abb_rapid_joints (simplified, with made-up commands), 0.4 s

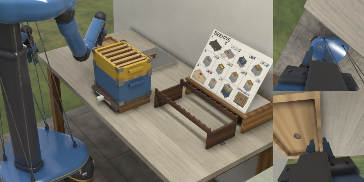R joints -7 22 95 11 -107 124, 573 -114 68, 12 20 -97, -92 40 -3, 28. L joints -6 -28 138 0 -104 2, 274 196 15, 10 -1 -100, -7 -100 0, 36. Torso joints 577. Base. Camera -1650 -1455 1381, 76 36 -54, 43 -90 1
T_ROB_R: MoveAbsJ [-7.0,21.7,94.5,10.9,-107.5,124.4], v10, fine, tool0;
T_ROB_R: g_MoveTo 27.6;
T_ROB_L: MoveAbsJ [-5.8,-28.2,138.1,0.0,-104.3,2.0], v10, fine, tool0;
T_ROB_L: g_MoveTo 35.7;
Set_torso [577.4];
Set_base [0.0,0.0,0.0];

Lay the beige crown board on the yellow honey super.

T_ROB_R: MoveAbsJ [-6.0,22.9,94.1,5.6,-109.9,105.3], v80, fine, tool0;
T_ROB_R: g_MoveTo 35.6;
T_ROB_L: MoveAbsJ [-12.8,-15.9,132.2,0.2,-102.6,4.1], v300, fine, tool0;
Set_base [0.1,0.1,0.0];
